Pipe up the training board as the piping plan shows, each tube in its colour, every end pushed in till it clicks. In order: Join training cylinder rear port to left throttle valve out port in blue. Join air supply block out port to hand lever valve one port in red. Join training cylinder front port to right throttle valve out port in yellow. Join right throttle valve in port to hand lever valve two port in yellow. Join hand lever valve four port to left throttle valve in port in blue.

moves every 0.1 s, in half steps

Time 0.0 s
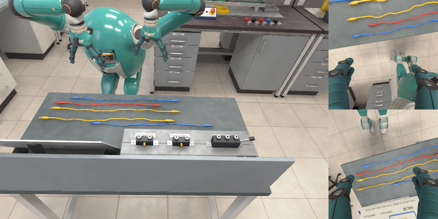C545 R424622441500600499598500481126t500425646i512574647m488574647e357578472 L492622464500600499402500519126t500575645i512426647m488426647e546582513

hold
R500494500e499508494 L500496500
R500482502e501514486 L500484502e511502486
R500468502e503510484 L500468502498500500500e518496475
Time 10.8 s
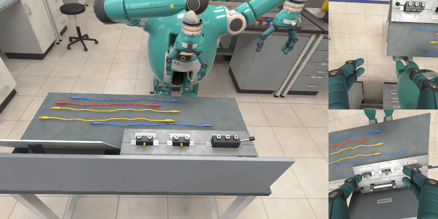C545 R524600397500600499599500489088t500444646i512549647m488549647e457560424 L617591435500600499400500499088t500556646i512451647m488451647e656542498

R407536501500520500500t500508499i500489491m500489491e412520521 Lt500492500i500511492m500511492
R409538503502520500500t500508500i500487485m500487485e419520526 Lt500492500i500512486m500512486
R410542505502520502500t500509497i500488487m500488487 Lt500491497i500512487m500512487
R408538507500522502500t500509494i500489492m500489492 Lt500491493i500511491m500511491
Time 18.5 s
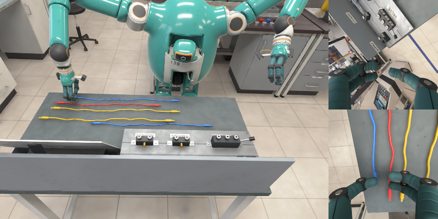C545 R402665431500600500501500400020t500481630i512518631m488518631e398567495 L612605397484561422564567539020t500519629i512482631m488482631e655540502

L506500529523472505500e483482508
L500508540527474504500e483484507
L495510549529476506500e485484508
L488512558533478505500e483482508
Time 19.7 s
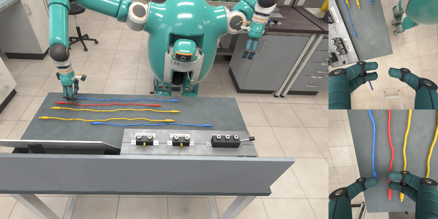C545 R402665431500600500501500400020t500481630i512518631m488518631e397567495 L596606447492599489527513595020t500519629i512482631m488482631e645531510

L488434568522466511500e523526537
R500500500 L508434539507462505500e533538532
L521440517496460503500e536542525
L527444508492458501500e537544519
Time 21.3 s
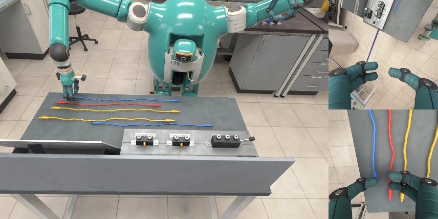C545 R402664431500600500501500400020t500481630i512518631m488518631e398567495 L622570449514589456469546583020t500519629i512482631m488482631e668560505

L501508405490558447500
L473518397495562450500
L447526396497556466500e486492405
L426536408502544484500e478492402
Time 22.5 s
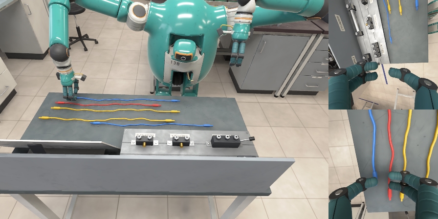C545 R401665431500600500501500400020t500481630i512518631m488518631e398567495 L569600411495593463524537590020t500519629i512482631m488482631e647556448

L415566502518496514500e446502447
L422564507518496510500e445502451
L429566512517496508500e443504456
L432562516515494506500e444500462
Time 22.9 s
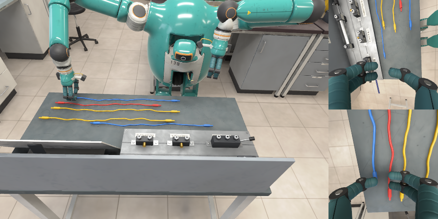C545 R401664431500600500501500400020t500481630i512518631m488518631e398567495 L552614413490597476519526595020t500519629i512482631m488482631e634556437

L440564519515494504500e447504465
L444562520512494502500e445506467
L451558521512492502500e446504473
L457560522512492500500e446506475
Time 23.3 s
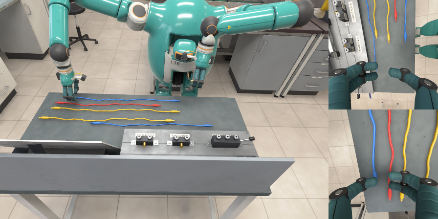C545 R401665431500600500501500400020t500481630i512518631m488518631e398567495 L540629418491599486513515598020t500519629i512482631m488482631e621557430

L463556522510494499500e449506479
L465552521508494499500e451506481
L471550522508494499500e453506484
L475550522508494497500e454506486
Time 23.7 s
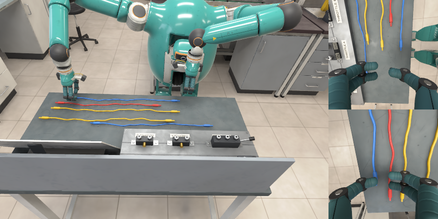C545 R401665431500600500501500400020t500481630i512518631m488518631e398568495 L533641423493599493509508599020t500519629i512482631m488482631e610558425

L479544519506494497500e456506490
L482542519506494497500e460506492
L484540518506494497500e463506493
L486538518504494497500e465506495
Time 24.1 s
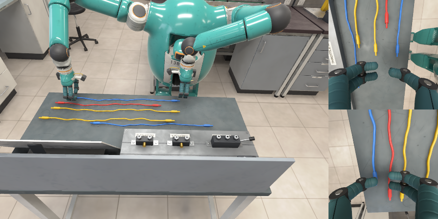C545 R401665431500600500501500400020t500481630i512518631m488518631e398567495 L529650428496600497504503600020t500519629i512482631m488482631e600560423

L488534516504494497500e467508495
L492532513504496497500e471506496
L494528513502496498500e473504498
L493522511502496498500e476502499
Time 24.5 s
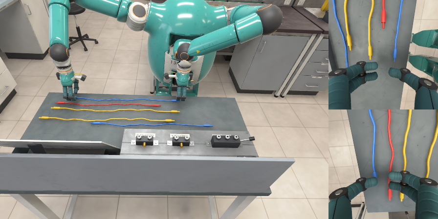C545 R401664431500600500501500400020t500481630i512518631m488518631e398567495 L527657431498600499501501600020t500519629i512482631m488482631e593561423

L495522511502498498500e480504499
L497518508502498498500e484504498
L497514507e486502498
L499512504500498498500e488502500
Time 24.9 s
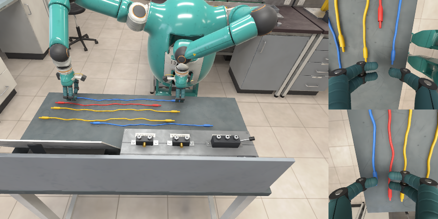C545 R401665431500600500501500400020t500481630i512518631m488518631e398567495 L526661432500600500499500600020t500519629i512482631m488482631e589562422

L499508504e492502501
L499506504e496500501
Le498502498
hold
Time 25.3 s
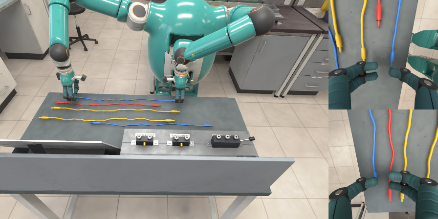C545 R401665431500600500501500400020t500481630i512518631m488518631e398568495 L526662433500600500499500600020t500519629i512482631m488482631e587562422

hold
hold
hold
R495506511500498500500 L490510512502498500500
R491512521500496500500 L479520521
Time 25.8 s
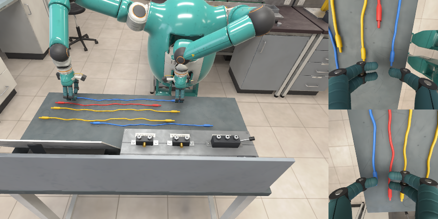C545 R401665432500600500502500400020t500481630i512518631m488518631e398567495 L525663434500600500498500600020t500519629i512482631m488482631e586563422

R490516528500496498500 L473522526
R492514525500496498500 L475520526
R496508517 L484512516
R499502504
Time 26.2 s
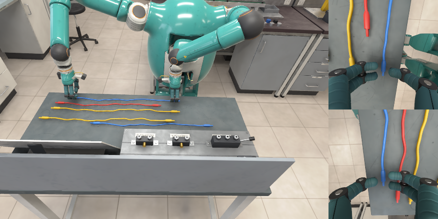C545 R399668437501600500505500400020t500481630i512518631m488518631e398566498 L520667439500600501498499600020t500519629i512482631m488482631e580566422

L500500500
hold
L500502500500498500500
R500508500500502500500 L500512500
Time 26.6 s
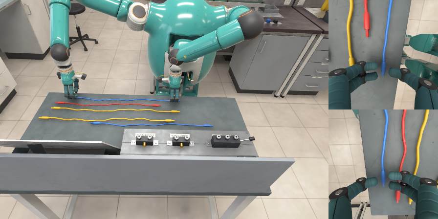C545 R399668437501600500505500400020t500481630i512518631m488518631e398566498 L520667439500600501498499600020t500519629i512482631m488482631e580566422

R500518500 L502522500498500500500
R500522502502504502500 L502524500
R500520502 L500522502
R500516502500502500500 L500518500
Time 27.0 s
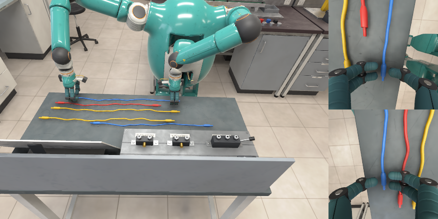C545 R399672437500600501502501400020t500481630i512518631m488518631e397568496 L520672439500600500498500600020t500519629i512482631m488482631e578569421

R500512500 L500514500
R500510500 L500510500
R500506500
R500504500 L500504500
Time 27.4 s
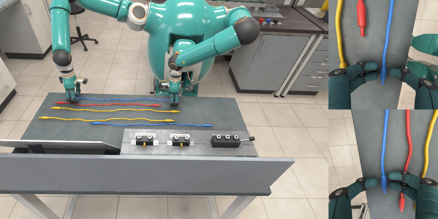C545 R399674437500600500502500400020t500481630i512518631m488518631e397569495 L520674439500600500497500600020t500519629i512482631m488482631e578571421

R500504500 L500504502
R500506500 L502504502
R500506500t500505500i500496500m500496500 L502506502t500495500i500504500m500504500
Rt500506500i500495500m500495500 Lt500494500m500505500
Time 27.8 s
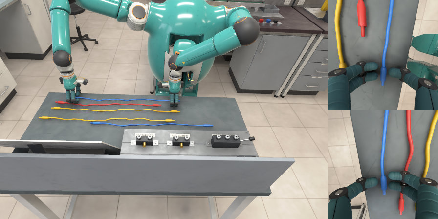C545 R399675437500600500502500400019t500481630i512517630m488517630e397569494 L520675439500600500498500600019t500518629i512482630m488482630e578571421

L500504500
R500504502t500504500i500495500m500495500 Li500504501m500505501
Rt500503500i500495500m500495500 Lt500498501i500504501m500505501
Rt500503500i500495500m500495500 L500504502t500503501i500504501m500502501
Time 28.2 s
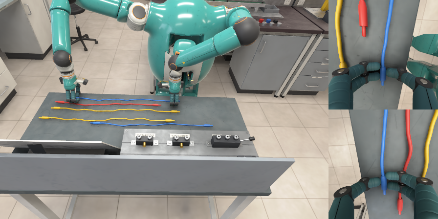C545 R400675437500600500502500400009t500487630i512512631m488514631e397569494 L521675439500600500497500600009t500513629i512487630m488487631e578571421

R501506504t500498500i500500501m500495500 Li500504500m500499500
Rt500506496i500495497m500494497 Li500505500
Rt500513491i500489493m500488493 L500504502
R501504504t500519487i500484490m500484490 Li500504500
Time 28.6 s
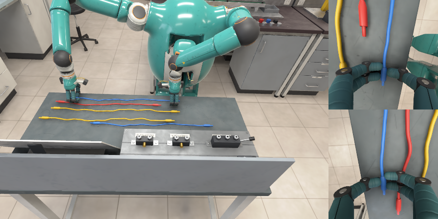C545 R400675437500600500502500400005t500489628i512510630m488512630e397569494 L520675439500600500497500600009t500515629i512491630m488488630e578571421

Ri500485491 Lt500493497i500504498m500505498
R499504504 Lt500486492i500509494m500511494
R499506504 Lt500481487i500513491m500516491
Lt500482489
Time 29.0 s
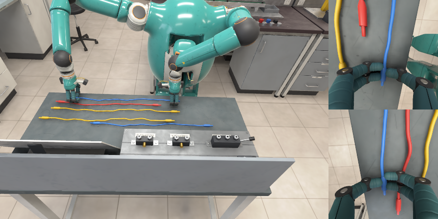C545 R400675437500600499502499400003t500490628i512510630m488512630e397569494 L521675439500600500497500600004t500512628i512492629m488489629e577571421

hold
Li500514492
Lm500515492
hold
hold
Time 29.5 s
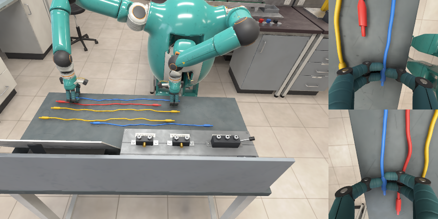C545 R400675437500600499502499400003t500490628i512510630m488512630e397569494 L521675439500600500497500600004t500511628i512492629m488490630e577571421

hold
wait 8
R501504504 L500500500
R502496500 L501494496500500502500
R503488493501500496500 L504486487501500504500
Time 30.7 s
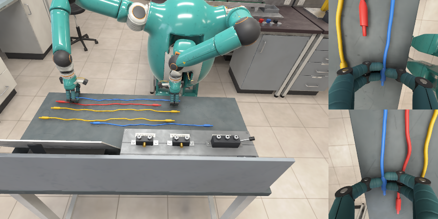C545 R400674437500600500502500400003t500490628i512510630m488512630e397569494 L521674438499600500498500600004t500511628i512492630m488490630e578571421

R509474477500502488500 L510472470499500510500
R515462462502502484500 L518462455498498516500
R525456448501504478500 L525456436499498524500
R532454441500506470500 L531454423500500530500
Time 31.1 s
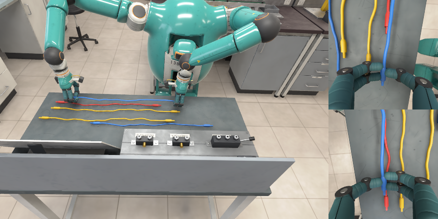C545 R403667429512599500500500400003t500490628i512510630m488512630e397570492 L524666429487599499497501600004t500511628i512492630m488490630e594567421

R538456440499506468500 L534456416501500532500
R543458445499508468500 L534458416499498533500e610506521
R548462453497510466500 L532460415499496533500e598512524
R551464458497512466500 L532462415499496533500
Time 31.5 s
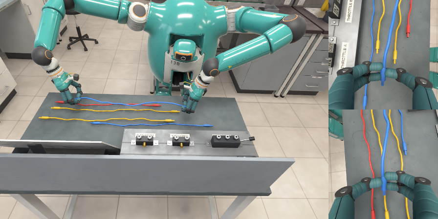C545 R415656416540592497493499400003t500490628i512510630m488512630e397573486 L532655407460592497495501600003t500511628i512492630m488490630e619568425

R553468462497514468500 L531466417499494533500
R558470465495516468500 L529468417497492533500
R558474469493516467500 L524470416495490533500
R563476473493516467500 L521472418495490533500
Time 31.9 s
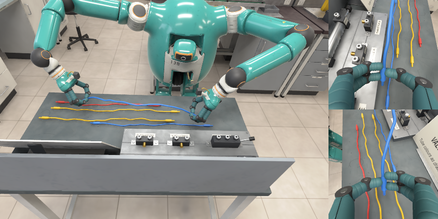C545 R428649408560579488481499402003t500490628i512510630m488512630e397574484 L538647388439579491488502599003t500511628i512492630m488490630e634578430

R567480474492518469500 L517476423494488531500
R565484477492518473500 L512482428494486529500
R548490485495514480500 L505488449495488521500
R533494491496508486500 L500494472496492513500
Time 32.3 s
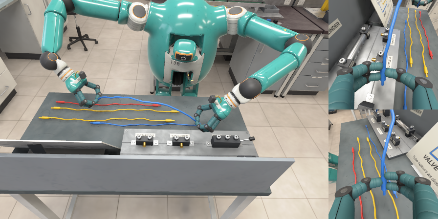C545 R441646403571567477470499405003t500490628i512510630m488512630e397575484 L540642374427566483479502598003t500511628i512492630m488490630e639588432

R525496492495506491500 L497494482497494508500e502506502
R525498492497506492500 L500498484497494508500e500506500
R523498493497506492500 L499498482497494508500
R525498492497504492500 L497498482497494508500
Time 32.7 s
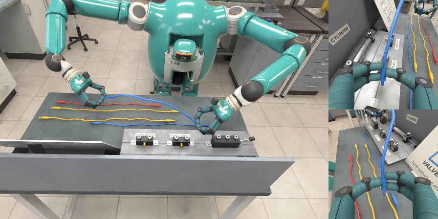C545 R446645402574561472466499406003t500490628i512510630m488512630e397575484 L540641370424561478474502597003t500511628i512492630m488490630e639590432

R527496492497504492500e496520503 L497496482497494508500
R537496489494508489500e492532511 L497496476497492510500e502508502
R547498487494512485500e492538511 L494494471496488515500e500520498
R554494484494514485500e493538505 L492494471494486515500e500526500
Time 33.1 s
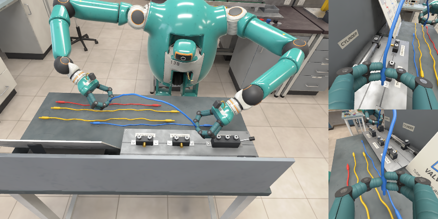C545 R455644399577553465460499408003t500490628i512510630m488512630e395581485 L539640364420553471467502594003t500511628i512492630m488490630e639593432

R564492479492514483500e494540501 L491496467492484517500e498524500
R581494472487518480500e495560495 L486494462489480520500e494522499
R588498467487520478500e497580492 L484500462489474522500
R588496465487520478500e504590485 L485496464487472522500
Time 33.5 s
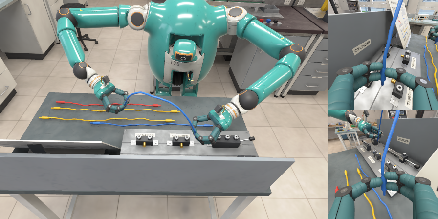C545 R473642392578538451448498415003t500490628i512510630m488511630e394594485 L536639355420538454451503587003t500511628i512492630m488490630e638598431

R584498466485520480500e511590478 L486500470485470520500
R578500465485522482500e518578469 L488500473484470518500
R574502467485520482500e523566460 L493502477486470518500
R572498467486518484500e526556456 L495500477484470516500
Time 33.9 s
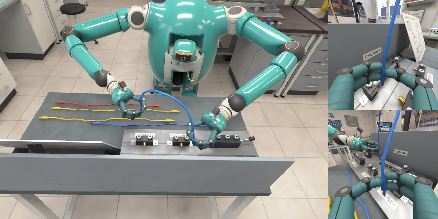C545 R490642384574520436435498424003t500490628i512510630m488511630e398611478 L534638350428520434433503574003t500511628i512492630m488490630e632593427

R566504468486520486500e531552451 L499504480484470514500
R564502469486520486500e536554452 L499502482486468512500
R564502467486518488500 L501504480485468510500
R562506465486516490500 L503504477485470508500
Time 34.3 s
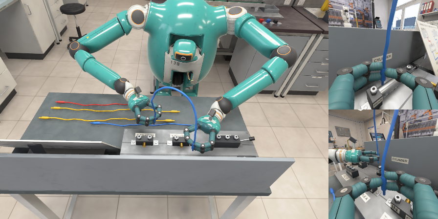C545 R504642376566506425425497434003t500490628i512510630m488511630e406624467 L534638345444506417417504556003t500511628i512491630m488489630e625596424

R563508463489514492500 L509506477487474508500
R571508458491512493500 L516506473489480506500
R571506458495508495500 L522508471492486503500
R565506460 L522508471496492503500
